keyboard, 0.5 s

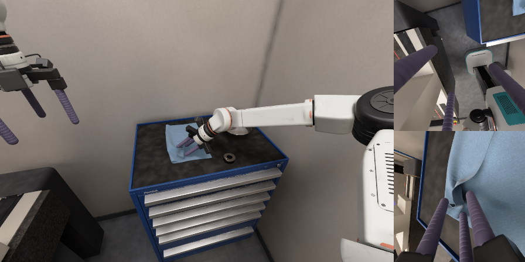R -56 483 536, -67 73 14, 34 13 93, 43. L -374 210 322, 0 100 0, 97 0 24, 116. Camera 517, 0 58 81, 100 0 0

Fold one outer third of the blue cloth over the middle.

R> d37 r21 s8 i4 q9 l7 z11
